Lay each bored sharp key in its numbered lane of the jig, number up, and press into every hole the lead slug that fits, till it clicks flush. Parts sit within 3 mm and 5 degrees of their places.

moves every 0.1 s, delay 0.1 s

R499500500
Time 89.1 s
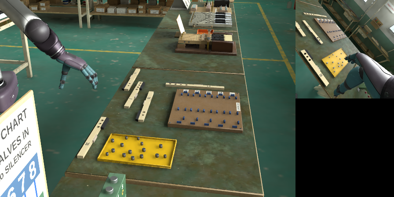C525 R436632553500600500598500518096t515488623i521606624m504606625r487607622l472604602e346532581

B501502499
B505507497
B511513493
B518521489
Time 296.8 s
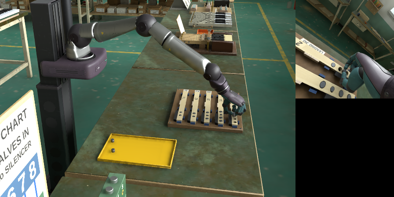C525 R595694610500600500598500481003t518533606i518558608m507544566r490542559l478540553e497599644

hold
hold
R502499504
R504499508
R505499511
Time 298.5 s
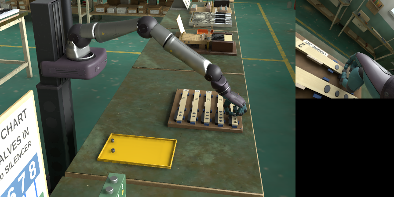C525 R597696613500600500598500481003t518533606i518558608m507544566r490542559l478540553e498602646

Rt500499500i500501500
Rt501497500i500503500
Rt500495500i499506500
Rt499491500i498512500m500499503r500500502l501499502
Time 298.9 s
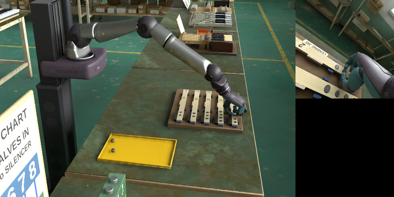C525 R597696613500600500598500481006t518531607i518559608m507544566r490542559l478540553e498602646

Rt499495500i499509500m500499505r500501503l501499504
Rm500500506r500498506
Ri500500499m500500504r500498504l500500504
R499498500i500499500m500500503r500498503l500500502
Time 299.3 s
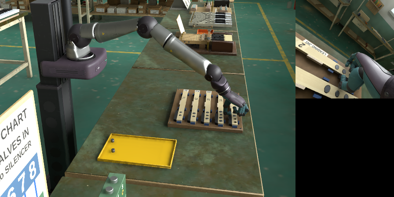C525 R597696613500600500598500481017t517525607i517569608m507544572r490541563l479539557e498602646

R498496500r500500502l500500502
R497489499
R492482497r500500501
R478481490
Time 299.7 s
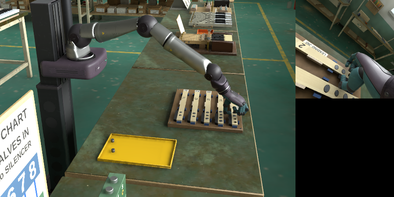C525 R597695613500600500598500481016t517525607i517568608m507543574r490541566l478539559e498601646

R462484482
R447491475500499500500
R440495473
R437498472
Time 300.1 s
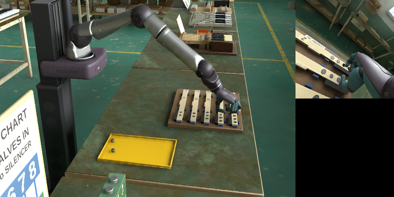C525 R585690607500600500598500481016t517525607i517568608m507543574r490540566l478539560e492589641

R437499472
R437499471
R437499471500499500500
R437499471
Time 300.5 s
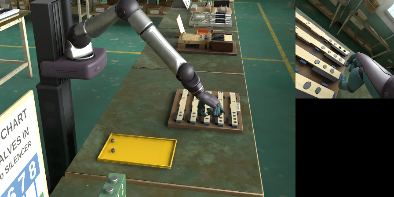C525 R561690596500600500598500482016t517525607i517568608m507543574r490540566l478539560e474577623

R437499472
R437499472
R437500472
R437499471
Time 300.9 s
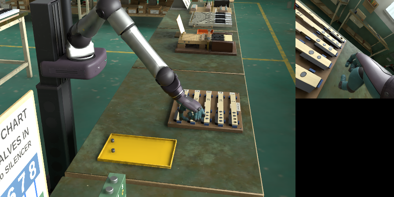C525 R543690587500600500598500482016t517525607i517568608m507543574r490540566l478539560e461574614

R437500471
R437499471500499500500
R437500472e447499484
R437500472e449500488
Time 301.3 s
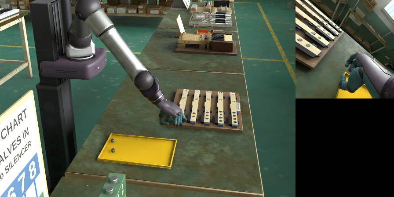C525 R519690576500600499599499483016t517525607i517568608m507543574r490540566l478539560e437573603

R437500472e450501491
R437499472
R437499472
R437499472501499500500
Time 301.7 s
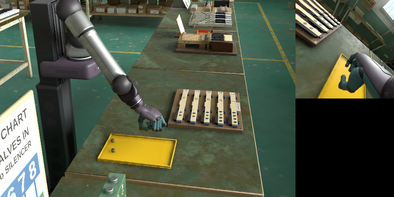C525 R501690567500600499599499483016t517525607i517568608m507543574r490540566l478539560e424573601

R437499472
R437500472
R439501473
R446510476
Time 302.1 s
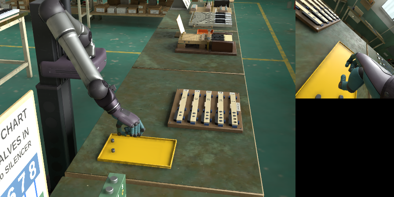C525 R480690557501600500599499484016t517525607i517568608m507543574r490540566l478539560e408575600

R456520481
R472526488
R487524495
R497516499
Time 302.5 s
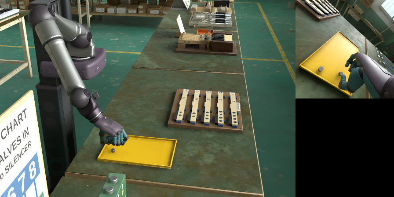C525 R466697550501600501599499484016t517525607i517568608m507543574r490540566l478539560e398583598

R500507501499499501500
hold
R500499501
R500499501500500500500
